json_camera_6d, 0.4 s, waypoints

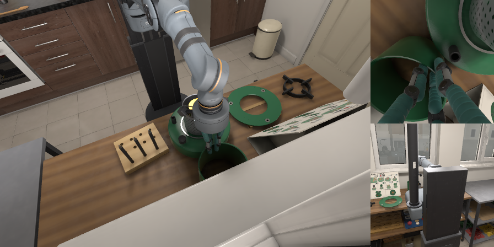R 95 84 633, 13 66 74, -36 -66 66, 14. Base. Camera 687, -9 -57 -82
{"arm": {"position": [0.095, 0.084, 0.633], "rotation": [-0.925, 0.350, -0.147, -0.356, -0.663, 0.659], "gripper": 0.014}, "base": [0.000, 0.000, 0.000]}

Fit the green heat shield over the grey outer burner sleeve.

{"arm": {"position": [0.084, 0.046, 0.603], "rotation": [-0.925, 0.352, -0.145, -0.345, -0.613, 0.711], "gripper": 0.008}, "base": [0.000, 0.000, 0.000]}
